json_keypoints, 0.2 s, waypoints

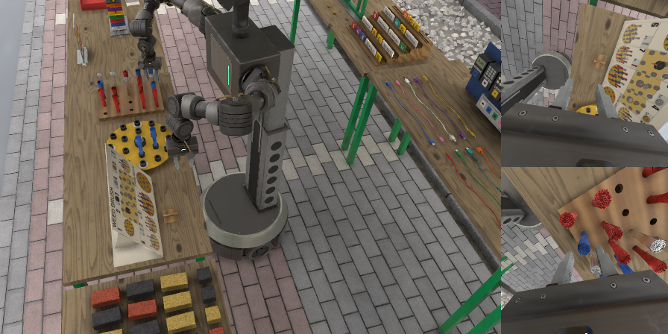R 332 -442 957, 0 0 -100, 91 -42 0, 42. L 420 320 1123, 0 0 -100, 98 -19 0, 42. Base. Camera 703 1362 2343, -31 -58 -75, -90 43 4
{"right": {"points": [331.9, -441.5, 1077.0, 304.3, -428.8, 956.9, 360.2, -454.9, 957.1]}, "left": {"points": [420.5, 319.4, 1243.3, 450.6, 313.7, 1123.2, 389.9, 325.6, 1123.3]}, "base": [0.0, 0.0, 0.000]}

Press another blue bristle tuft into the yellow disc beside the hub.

{"right": {"points": [332.0, -441.5, 1047.9, 304.4, -428.8, 927.8, 360.3, -454.9, 928.0]}, "left": {"points": [420.2, 319.1, 1243.5, 450.4, 313.4, 1123.5, 389.7, 325.3, 1123.6]}}
